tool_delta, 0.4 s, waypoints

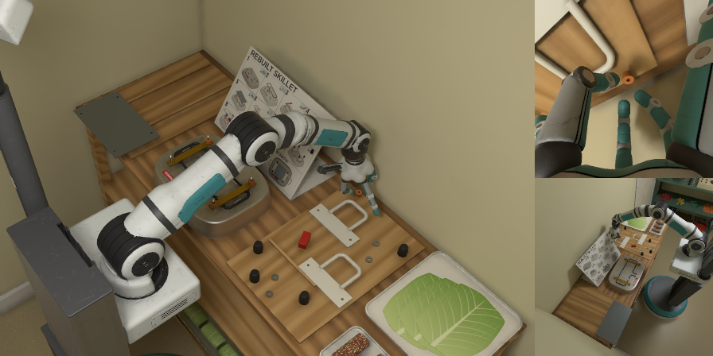R 324 1483 1278, 17 98 14, 71 -22 67, 30, tips 0 -23 147, 112 -37 130, 14 18 147, -13 19 146, -113 -37 129. Base. Camera 1556, 3 75 66, 100 -4 0

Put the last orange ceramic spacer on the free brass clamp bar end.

R501513546500500500500t500500499i501499499m500501499r500500500l500500500 B500500500
